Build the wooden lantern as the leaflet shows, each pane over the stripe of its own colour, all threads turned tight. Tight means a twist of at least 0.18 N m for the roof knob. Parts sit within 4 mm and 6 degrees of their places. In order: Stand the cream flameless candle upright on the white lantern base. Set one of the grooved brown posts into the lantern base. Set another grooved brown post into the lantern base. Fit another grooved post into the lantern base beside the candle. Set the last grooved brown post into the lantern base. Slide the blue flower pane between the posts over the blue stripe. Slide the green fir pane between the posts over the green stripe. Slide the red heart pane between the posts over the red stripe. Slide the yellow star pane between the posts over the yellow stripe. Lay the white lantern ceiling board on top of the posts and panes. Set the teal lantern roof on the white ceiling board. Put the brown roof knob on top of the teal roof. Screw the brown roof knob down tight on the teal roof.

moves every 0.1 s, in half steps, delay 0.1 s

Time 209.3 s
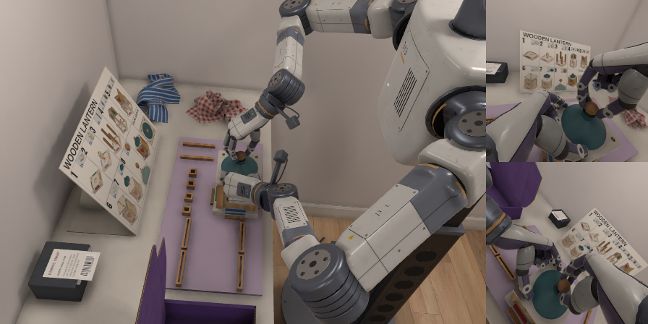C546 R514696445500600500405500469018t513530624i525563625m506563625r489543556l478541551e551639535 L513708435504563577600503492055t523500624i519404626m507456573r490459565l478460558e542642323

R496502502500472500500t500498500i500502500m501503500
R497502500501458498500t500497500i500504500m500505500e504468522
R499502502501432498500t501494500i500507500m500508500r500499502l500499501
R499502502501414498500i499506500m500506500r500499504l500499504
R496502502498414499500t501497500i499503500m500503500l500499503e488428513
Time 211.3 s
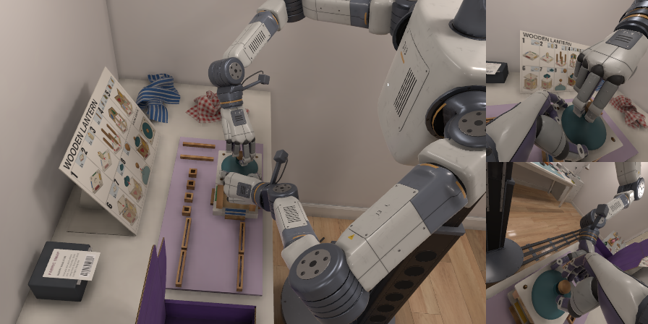C546 R514696445500600499538499408034t515523624i524571625m506572625r490541566l479539559e543626532 L513708435504563577600503493055t523500624i519404626m507456573r490459565l478460558e542642323

Rt500504500i500495500m500495500
Rt500504500i500495500m500495500
R496502502502502501500i500495500m500495500
Rt500504500i500495500m500495500
R497502500500504500500t500501500i500499500m500499500
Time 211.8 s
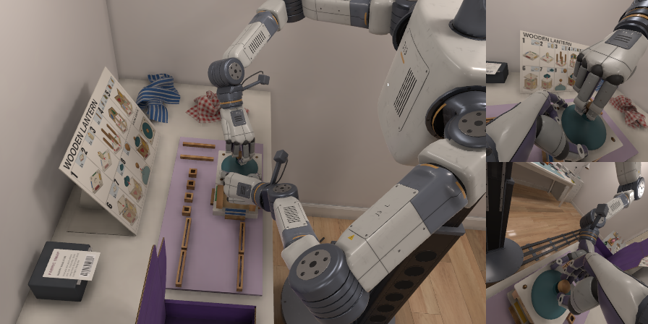C546 R513696445500600500538500407022t515528624i524564626m506564625r490541566l479539559e543626532 L513708435504563577600503493055t523500624i519404626m507456573r490459565l478460558e542642323

R496504502498506499500t501513497i499494498m500495498r500500498l500500499
R496504502500508500500t502525491i498489496m500490495r500500497l501500497
R496502502500514500500t503532487i497485494m499486493
R497502500500524500500r500500497l501501497
R497502500498532499500t504531487i497483494m499485493r500500497
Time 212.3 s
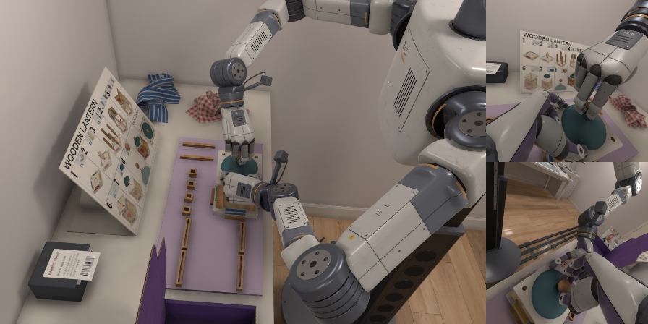C546 R513696445499600500532500405018t514530624i524563625m506563625r490540564l479539557e544626533 L513708435504563577600503493055t523500624i519404626m507456573r490459565l478460558e542642323

R494500501498536499500t506531487i498484494l501501498
R494502501500538500500r500500497l500500498e510482517
R494502501500538500500
R496502502500538500500t509530487r500501497l500500498
R496502502500538500500
